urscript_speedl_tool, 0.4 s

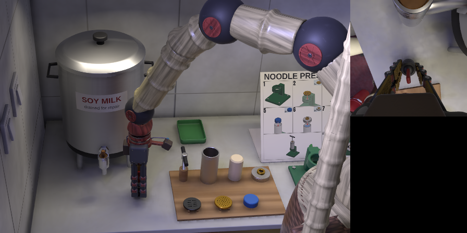R -62 1157 1280, 0 100 -1, 3 1 100, 39. Camera 1199, 2 57 82, 100 -4 0

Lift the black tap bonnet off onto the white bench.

speedl(in_tool([-0.001, -0.001, 0.040, 0.00, 0.00, 0.01]), a=5)
rq_move(253)
